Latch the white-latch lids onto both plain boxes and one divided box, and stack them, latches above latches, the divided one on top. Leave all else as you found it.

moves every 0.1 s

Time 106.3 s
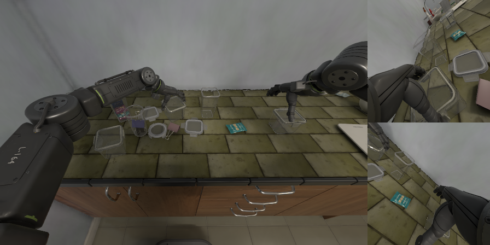C545 R578573340500600498498502600081t513470590i518608591m503609592r489609590l475602574e624544259 L486604384508600505413510451081t514521598i518404600m503405601r489405600l477412585e426556307 E500545

Lt495491503i500522506r501510503
hold
Lt496488503i500523505m500507501r501510503
hold
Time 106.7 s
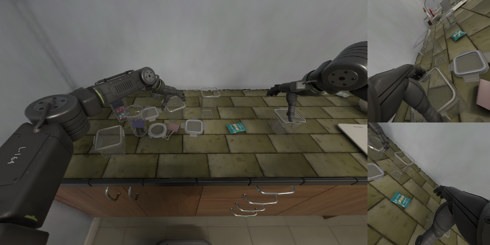C545 R578573340500600498498502600081t513470590i518608591m503609592r489609590l475602574e624544259 L486604384509599505413510451081t514521598i518404601m504405602r490406600l477412585e426556307 E500545

Lt495487504i499524505m500508501r501511503
Lt495486505i499525506m500509502
hold
Lt496483506i499527506r501512503
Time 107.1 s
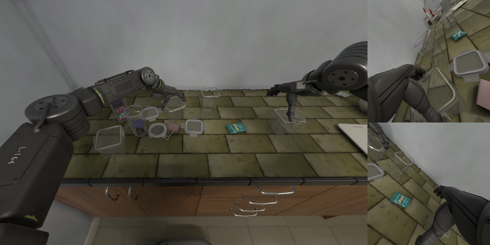C545 R578573340500600498498502600081t513470590i518608591m503609592r489609590l475602574e624544259 L486604384509600505413510451081t513522598i518405601m504406602r490406600l477412585e426556307 E500545

hold
Lt496480506i499527505m500509501
hold
Lt497478507i499529505
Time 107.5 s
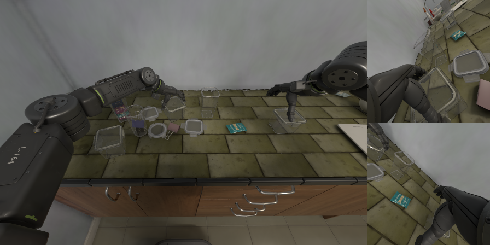C545 R578573340500600498498502600081t513470590i518608591m503609592r489609590l475602574e624544259 L486603384509599505413510451081t513522598i518405601m503406602r489406600l477412585e426556307 E500545

Lt497477507i500530505m500510502
Lt497475507r501512503
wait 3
Li499531505
Li499528505r501509503
Lt499487505i500514504m500505501r501506502
L498502498t500501500i501500500m500499500r500500499
Lt500501499i500499499m500499499r500499499l500499499
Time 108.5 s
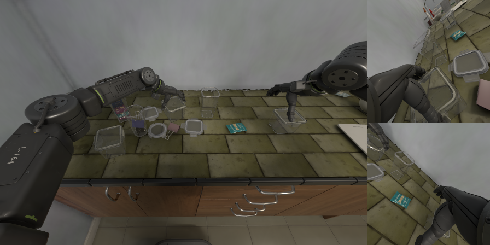C545 R578573340500600498498502600081t513470590i518608591m503609592r489609590l475602574e624544259 L486604384509599505413510451081t514522598i518405601m503405602r489406600l477412585e426556307 E500545

L499501498t499502499i500499499m500499499r500499499l500498498
L499501498499500501500t500501498i500499499m500499498r500499499l500497498
L499501499498500503500t500503498i500498499m500497498r500497498l500496497
L500502499497500506500t501505495i500493495m500492494r500492494l500491493
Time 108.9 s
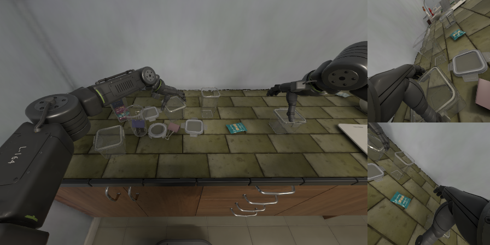C545 R578573340500600498498502600081t513470590i518608591m503609592r489609590l475602574e624544259 L486604383507600504413508451081t514525596i518401598m503402600r489403598l476409583e427556307 E500545

L501503499496501509500t497504496i500493495m500492495r500491494l499491493
L501503499495501509500i500495496m500495497r500494496l499493494
L501502499496500508500t496499499i500499499l499497497
L500501498497500506500t497498500
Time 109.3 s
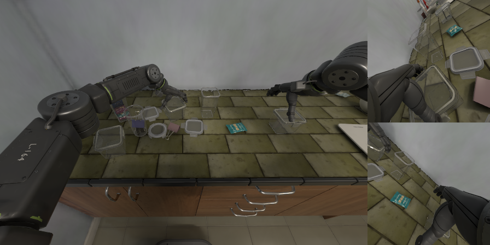C545 R578573340500600498498502600081t513470590i518608591m503609592r489609590l475602574e624544259 L486605383497600498413496452081t512529592i518395594m503395596r489395592l476400576e433555309 E500545

hold
L499500498t500498501
Lt501498501
Lt502499501
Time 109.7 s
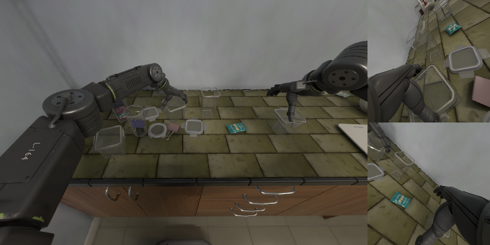C545 R578573340500600498498502600081t513470590i518608591m503609592r489609590l475602574e624544259 L487605383494600497413493452081t510527592i518395594m503395596r489395592l476400576e435554309 E500545

Lt502499501
Lt494498502i500506505m500506506r499506506
Lt483496502i500508506m500512506r500513507
Lt484495502i500514507m500514505r500516506
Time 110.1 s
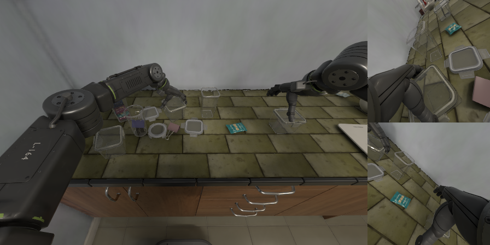C545 R578573340500600498498502600081t513470590i518608591m503609592r489609590l475602574e624544259 L487605383494600497413493452081t506526594i518398597m503400600r489400597l476400576e435554309 E500545

Lt487489504i501516507m500516504r500517505
Lt493483506i500514505m500517503r500517504
L498501499t497478508m499517502r500517504
Lt497476508m499517501r501517503
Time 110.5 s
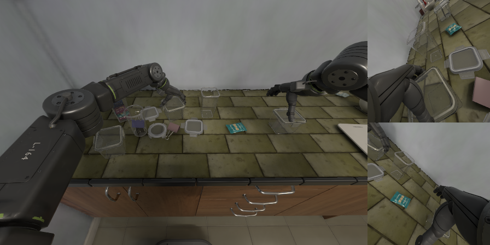C545 R578573340500600498498502600081t513470590i518608591m503609592r489609590l475602574e624544259 L487605383494600497413493452081t496524594i519407601m504407602r487408599l475400576e435554309 E500545

Li500506502r502515503
Li499507502r503510502
Li499508503m498518502
Li498509503r504511502
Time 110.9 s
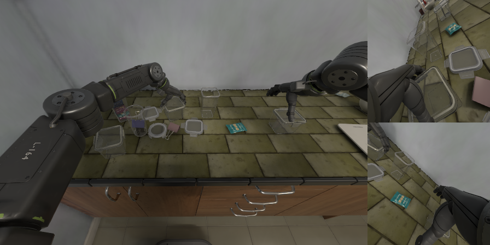C545 R578573340500600498498502600081t513470590i518608591m503609592r489609590l475602574e624544259 L487605383493600496413492452081t496522595i520406600m504407602r487410600l475400576e435554309 E500545

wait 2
Lt498485505i499506502m498513502r503508502
Lt499496502i500502501m499504501r501502501l500500499
L499501499t500501500i500499500m500499500r500499500
Lt498501498i500499499m500499499r500499500l500498498
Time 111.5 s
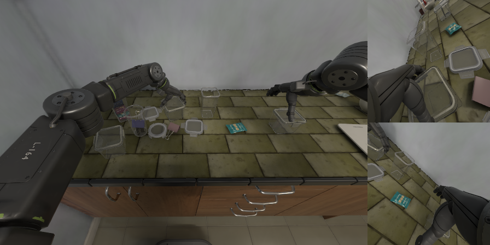C545 R578573340500600498498502600081t513470590i518608591m503609592r489609590l475602574e624544259 L487605383493600497413492452081t497523595i520404600m504405602r487409600l475401577e436554309 E500545

L498501500501503498500t497501498i500498498m500498498r500499500l499498498
L498501500501505497500t500503498i500498498m500498498r500498500
L497501501501507497500t501504497i500496497m500496497r500498500l499497496
L497501501501508497500t503504496r500497500l500498497
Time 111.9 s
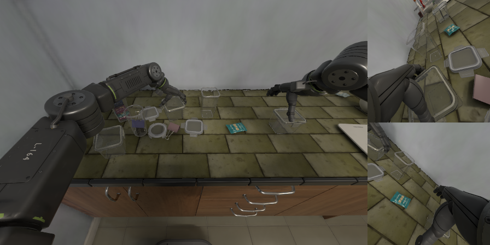C545 R578573340500600498498502600081t513470590i518608591m503609592r489609590l475602574e624544259 L486605384495600497411495456081t497526593i520402597m504403600r487406599l474399575e436555309 E500545

L498500500t500503496i500499500l500499499
Lt508501499i497496498m499499500r503491495l501500500
Lt514496504i497499500m499501501r503498498l502505505
Lt513496505r502500499l502508507
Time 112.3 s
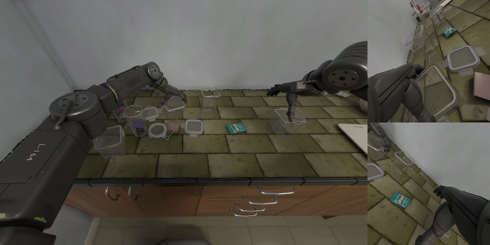C545 R578573340500600498498502600081t513470590i518608591m503609592r489609590l475602574e624544259 L486605384497600498408496460081t503529590i518398596m504400599r489400597l475399574e437556309 E500545

Lt509496504
Lt504497503r500502501l500504504
L499496498l500502502
L499487498t501500500i500499499m500497498r500497498l500497498
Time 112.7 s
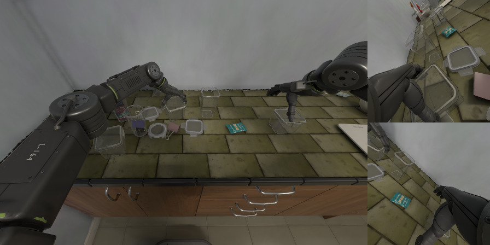C545 R578573340500600498498502600081t513470590i518608591m503609592r489609590l475602574e624544259 L486605384497600498408496460081t511525595i517398596m503401599r489403598l476405581e437556309 E500545

L498477499t501503498i500496498m500493496r500492495l499493494
L498471498t501504497i500495497m500492495r500491494l499492493e502484500
L498473498r500493495e503485500
L499482498l500497497
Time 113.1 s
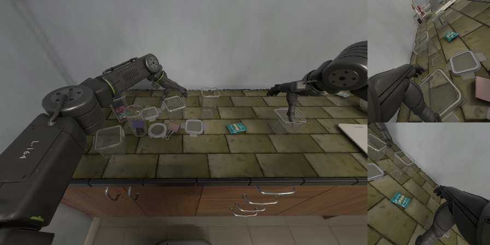C545 R578573340500600498498502600081t513470590i518608591m503609592r489609590l475602574e624544259 L486597384497600498408496460081t512528592i518394593m503394595r489394592l475399575e437551309 E500545

L499491498m500499499
hold
hold
hold
hold
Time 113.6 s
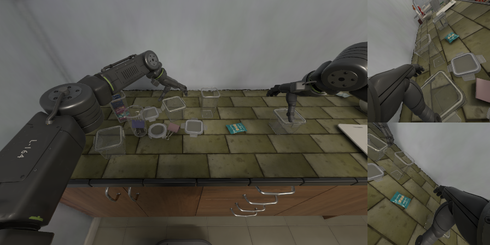C545 R578573340500600498498502600081t513470590i518608591m503609592r489609590l475602574e624544259 L486595384497600498408496460081t512528592i518394593m503393594r489393591l475397573e437550309 E500545

hold
hold
L499499498
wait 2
L499502497502500496500
L499507497503499493500
L499514496504498491500
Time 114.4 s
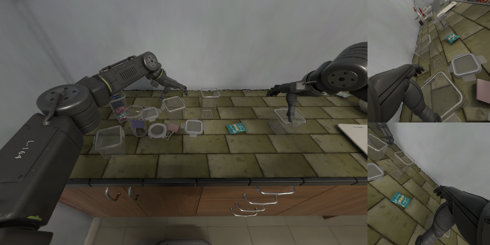C545 R578573340500600498498502600081t513470590i518608591m503609592r489609590l475602574e624544259 L486596384500600500408500460081t512528592i518394593m503393594r489393591l475397573e434551309 E500545

L499521496505498490500
L499522497
L500520498
L500512499
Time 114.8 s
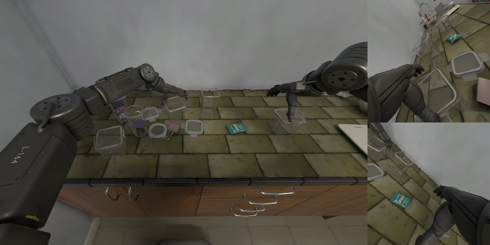C545 R578573340500600498498502600081t513470590i518608591m503609592r489609590l475602574e625544259 L487603384509600504410510458081t512528592i518394593m503393594r489393591l475397573e429557307 E500545

L500506498
L499501498
hold
Lt501500501
hold
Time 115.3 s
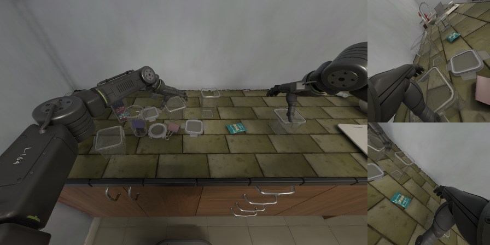C545 R578573340500600498498502600081t513470590i518608591m503609592r489609590l475602574e625544259 L487604384508600504410509458081t512528592i518394593m503393594r489393591l475397573e428558307 E500545

L499500499500500499500t501500500i500507505m500506504r500506504l501505505
Li500512508m500511508r500511508l501510509
Li500513508m500512508r500512508l501510509
Li500512507m500512507r500511507l501510508
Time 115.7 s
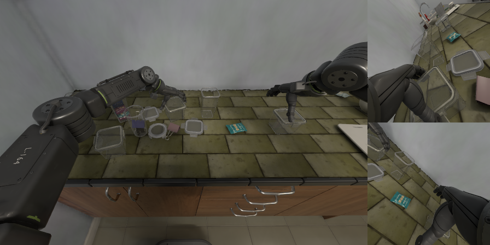C545 R578573340500600498498502600081t513470590i518608591m503609592r489609590l475602574e624544259 L487604384509599504410510459081t513529592i517402599m503403601r489403598l476406581e428558307 E500545

Lt500494504i500503501m500500499r500503502l500503502
Li500503500
Lt499493504i500504501m500499498r501502501l500499499
Lt499494503i500508503m500502501r501504501l500502502
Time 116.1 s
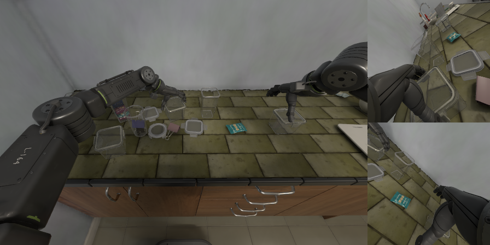C545 R578573340500600498498502600081t513470590i518608591m503609592r489609590l475602574e625544259 L487604384509599504410510458081t514522596i517402599m503402600r489403599l476409583e428558308 E500545

Li500509504r501505502
Lt498496502i500511504m500503501r500506502
Lt498496502i500512505m500503501
Lt498496502m500504501
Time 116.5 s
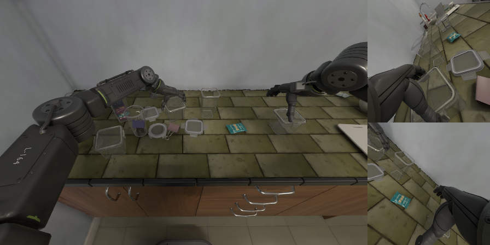C545 R578573340500600498498502600081t513470590i518608591m503609592r489609590l475602574e624544259 L486604384509599504410510459081t514520598i518403599m503403601r489404599l476411585e428558308 E500545

Lt497495502i500514505r501507502
hold
L500502498t497494502i500516505m500505501
hold
Lt497493502i500517505m500506501r501507502
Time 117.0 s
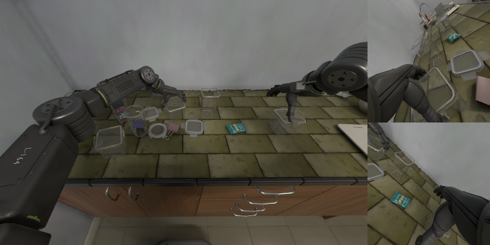C545 R578573340500600498498502600081t513470590i518608591m503609592r489609590l475602574e625544259 L487604384509599504410510458081t513520598i518403600m503404601r489404599l476411585e429558308 E500545

hold
Lt497492503i500519506m500506502r501508503
hold
Lt497490503i500520506m500507502r501508503
Li500521505r501509503
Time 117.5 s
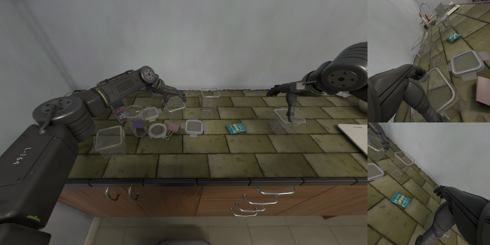C545 R578573340500600498498502600081t513470590i518608591m503609592r489609590l475602574e624544259 L487604384509599504410510458081t513521598i518404600m503404602r489405600l476411585e428558308 E500545

Lt498488504r501510503
Lt498488504i500522505m501507501
Lt498487504i499523505m501508501r501511503
Lt498486505i499523506
Lt497484505i499524506m500508502
hold
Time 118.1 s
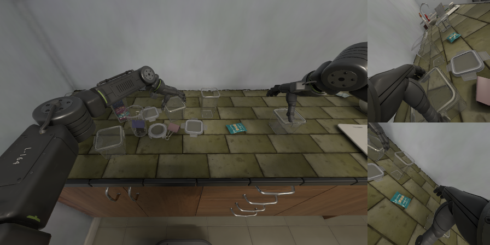C545 R578573340500600498498502600081t513470590i518608591m503609592r489609590l475602574e624544259 L487604384509599504410510458081t514521598i517405601m504405601r489406600l476411585e428558308 E500545

Lt497482506i500525506m500508502
Lt498480506i500526506m501509502
hold
Lt498478506i500528505r501511503
Lt498477506m500509501
Lt498475507i500529505m500510501r501512503
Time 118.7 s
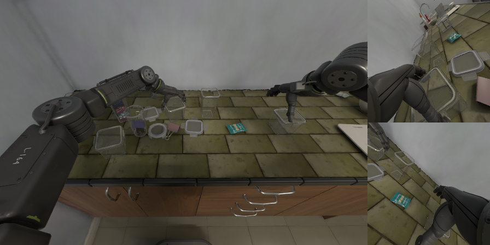C545 R578573340500600498498502600081t513470590i518608591m503609592r489609590l475602574e624544259 L487604384510599504410511458081t514521598i518405601m503406602r489406600l476411585e428558308 E500545

hold
Li500524505m500508501r501509503
Lt498492503i500509503m500503501r500503501
L499502499t500500499i500499500m500499500r500499500
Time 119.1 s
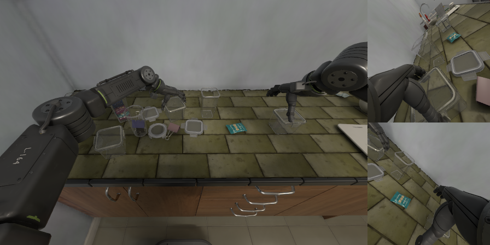C545 R578573340500600498498502600081t513470590i518608591m503609592r489609590l475602574e624544259 L487604384509599504410510458081t514521598i518404600m503405602r489405600l476411585e428558308 E500545

L499501499t500501499i500499499m500499499r500499499l500499499
Lt498502498i500499499m500499498r500499499l500497498
L499500499t499503498i500499499m500498498r500499498
L499498499t497505497i500496497m500495497r500496497l500495497
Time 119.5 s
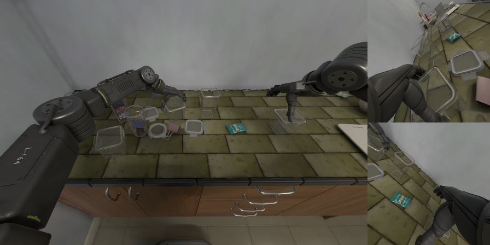C545 R578573340500600498498502600081t513470590i518608591m503609592r489609590l475602574e624544259 L486604384509600504410510458081t515524596i518401599m503402600r489403598l476409584e429558308 E500545

L499492499t497507494i500491493m500490493r501490493l499489491
L500485499500500500500t496505494i500493494m500492495r501490493
L500479499498500504500t499502497i500496497r501493495
L500477499497500508500t500498501r500498498
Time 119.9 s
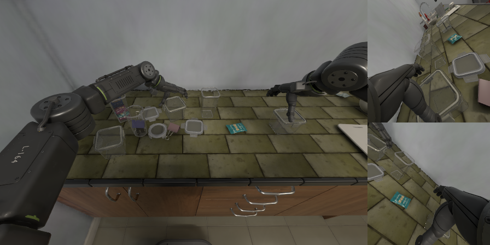C545 R578573340500600498498502600081t513470590i518608591m503609592r489609590l475602574e625544259 L487599384507600503409507458081t511530590i518394593m503394594r490393591l476400576e429556308 E500545

L501481498496500509500t502498502l499497496
L500487499496500508500t501498502
L500493499
L499496498499500503500
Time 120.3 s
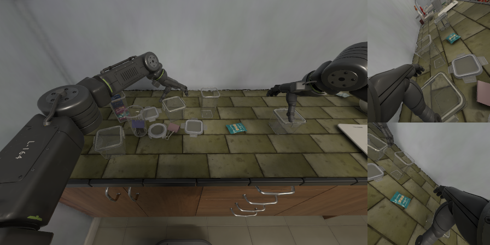C545 R578573340500600498498502600081t513470590i518608591m503609592r489609590l475602574e624544259 L487595384498600499409498458081t513528593i518394593m503393594r489393591l475399575e435551309 E500545

hold
L499499498
hold
hold
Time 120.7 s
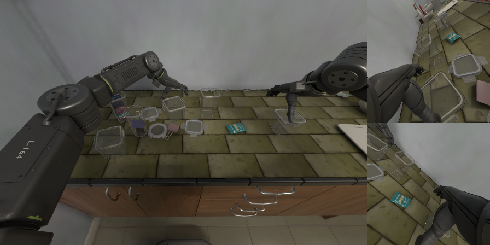C545 R578573340500600498498502600081t513470590i518608591m503609592r489609590l475602574e624544259 L487595384497600499409497458081t513528593i518394593m503393594r489393591l475399575e436551309 E500545

hold
hold
hold
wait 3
L493492495500497500500e491492498
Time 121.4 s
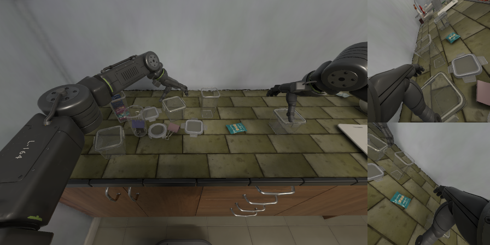C545 R578573340500600498498502600081t513470590i518608591m503609592r489609590l475602574e624544259 L487595384497600499409497458081t513528593i518394593m503393594r489393591l475399575e436551309 E500545

L485484490500494500500e476486495
L471478481500488500500e453478487
L459477473500482499500e439475479
L450479467500478499500e433473470
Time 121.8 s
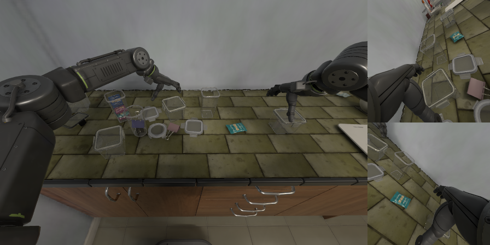C545 R578573340500600498498502600081t513470590i518608591m503609592r489609590l475602574e624544259 L479589379497600499415497447081t513528593i518394593m503393594r489393591l475399575e422544305 E500545

L447482464500476499500
L446484463500475499500
L445486463500475499500
L445487463500475499500
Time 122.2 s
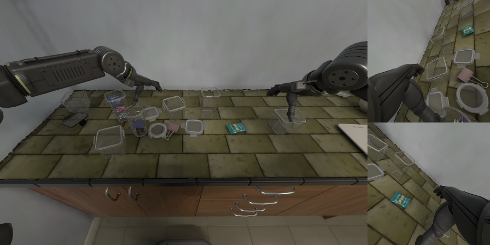C545 R578573340500600498498502600081t513470590i518608591m503609592r489609590l475602574e625544259 L459583366499600499436499423081t513528593i518394593m503393594r489393591l475399575e400536291 E500545

L444488463500475499500e456490454
L444488463500475499500
L444488463500475500500
L445488463499475500500
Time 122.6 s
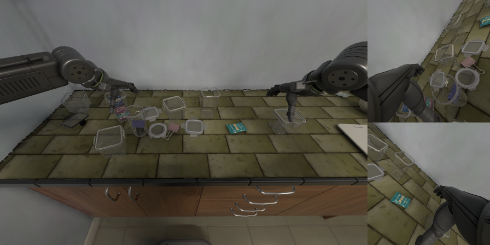C545 R578573340500600498498502600081t513470590i518608591m503609592r489609590l475602574e625544259 L440579353500600500462500408081t512528593i518394593m503393594r489393591l475399575e386534275 E500545

L445488464499474500500
L445488464500474500500
L447489465500475501500
L455490470500480501500
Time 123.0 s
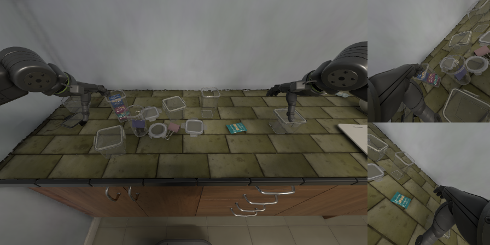C545 R578573340500600498498502600081t513470590i518608591m503609592r489609590l475602574e625544259 L423575341501600500491501400081t512528593i518394593m503393594r489393591l475399575e376539258 E500545

L465492477499484501500
L479495486
L489498494499495501500
L497499498
